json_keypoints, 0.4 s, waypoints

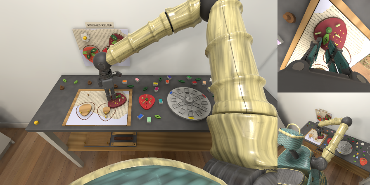R 665 -69 53, 0 0 -100, -100 5 0, 23. Base. Head -22 46. Camera 125 -31 610, 64 -26 -72, -37 -93 0
{"arm": {"points": [665.0, -68.5, 173.0, 686.3, -70.2, 52.9, 643.2, -67.8, 53.0]}, "base": [0.0, 0.0, 0.000], "head": [-0.383, 0.802]}

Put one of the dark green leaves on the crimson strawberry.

{"arm": {"points": [667.5, -96.0, 192.8, 696.4, -96.4, 72.8, 638.4, -96.3, 72.8]}, "head": [-0.381, 0.802]}
